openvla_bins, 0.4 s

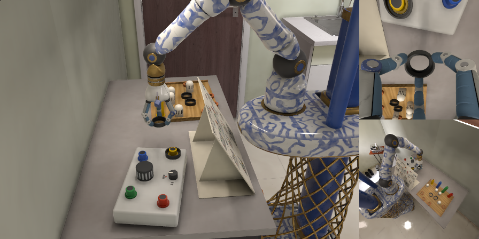R -74 1 1188, 3 86 52, -90 -20 39, 49, tips 0 -31 146, 29 17 146, -29 16 146. Base. Camera 1552, -3 -86 -51

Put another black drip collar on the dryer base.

97 167 78 127 120 123 62 128 128 128 128 128 128 128 128 128 128 128 128
